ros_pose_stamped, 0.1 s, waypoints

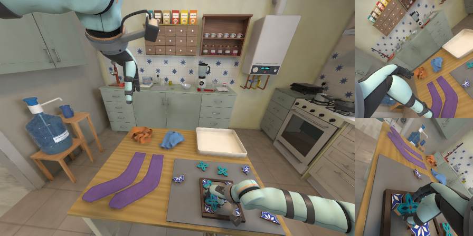R 403 -209 50, 1 0 -100, 83 55 1, 35, tips 13 16 104, 18 62 105, 3 65 105. L 463 68 527, 0 0 -100, -100 0 0, 81, tips 13 10 103, 18 -89 104, 3 -90 105. Base. Camera 149 -4 622, 87 -13 -48, -13 -99 2
right_pose: {position: {x: 0.4032, y: -0.2093, z: 0.0498}, orientation: {x: 0.472, y: 0.882, z: 0.001, w: 0.003}}
right_gripper: {position: 0.0353}
right_thumb: {thumb_x: 0.0130, thumb_y: 0.0159, thumb_z: 0.1043}
right_index: {index_x: 0.0175, index_y: 0.0622, index_z: 0.1050}
right_middle: {middle_x: 0.0035, middle_y: 0.0654, middle_z: 0.1053}
left_pose: {position: {x: 0.4632, y: 0.0680, z: 0.5266}, orientation: {x: -0.707, y: 0.707, z: 0.001, w: 0.000}}
left_gripper: {position: 0.0806}
left_thumb: {thumb_x: 0.0127, thumb_y: 0.0103, thumb_z: 0.1033}
left_index: {index_x: 0.0178, index_y: -0.0890, index_z: 0.1043}
left_middle: {middle_x: 0.0034, middle_y: -0.0895, middle_z: 0.1052}
base: {forward: 0.0000, left: 0.0000, turn_left: 0.000}

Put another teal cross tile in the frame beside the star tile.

right_pose: {position: {x: 0.4043, y: -0.2090, z: 0.0465}, orientation: {x: 0.477, y: 0.879, z: 0.001, w: 0.004}}
right_gripper: {position: 0.0210}
right_thumb: {thumb_x: 0.0141, thumb_y: 0.0310, thumb_z: 0.1012}
right_index: {index_x: 0.0171, index_y: 0.0535, index_z: 0.1039}
right_middle: {middle_x: 0.0032, middle_y: 0.0585, middle_z: 0.1039}
left_pose: {position: {x: 0.4636, y: 0.0681, z: 0.5264}, orientation: {x: -0.707, y: 0.707, z: 0.001, w: 0.000}}
base: {forward: -0.0003, left: -0.0008, turn_left: 0.000}
